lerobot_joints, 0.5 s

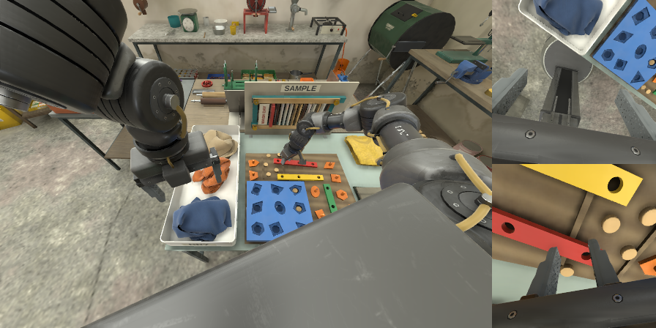R joints 72 49 -113 77 -43 -7 108, 537 -436 71, 16 3 -99, -18 98 0, 36. L joints 125 4 -87 128 -70 30 -139, 316 19 480, 0 0 -100, 0 -100 0, 110. Torso joints 903. Camera 117 -28 789, 54 -22 -81, -38 -93 0
{"right_j1.pos": 72.4, "right_j2.pos": 48.8, "right_j3.pos": -112.6, "right_j4.pos": 77.4, "right_j5.pos": -43.4, "right_j6.pos": -7.0, "right_j7.pos": 108.3, "right_grip.pos": 32, "left_j1.pos": 125.3, "left_j2.pos": 3.6, "left_j3.pos": -87.1, "left_j4.pos": 128.2, "left_j5.pos": -70.1, "left_j6.pos": 30.0, "left_j7.pos": -139.1, "left_grip.pos": 100, "t1.pos": 903.0}

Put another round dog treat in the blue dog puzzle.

{"right_j1.pos": 73.2, "right_j2.pos": 36.9, "right_j3.pos": -115.8, "right_j4.pos": 51.4, "right_j5.pos": -43.0, "right_j6.pos": 8.2, "right_j7.pos": 100.4, "right_grip.pos": 32, "left_j1.pos": 125.3, "left_j2.pos": 3.5, "left_j3.pos": -87.0, "left_j4.pos": 128.2, "left_j5.pos": -70.1, "left_j6.pos": 30.1, "left_j7.pos": -138.9, "left_grip.pos": 100, "t1.pos": 903.2}
